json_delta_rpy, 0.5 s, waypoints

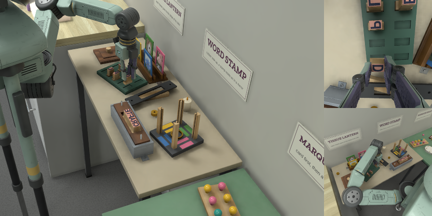R 575 -78 78, 0 0 -100, 100 -1 0, 24. Base. Camera -216 -1160 990, 53 57 -63, 76 -64 5

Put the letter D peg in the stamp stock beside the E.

{"arm": {"position": {"x": -28.0, "y": -33.3, "z": 51.7}, "rotation": {"roll": 0.2, "pitch": 1.0, "yaw": -36.4}, "grip": 0.15}}
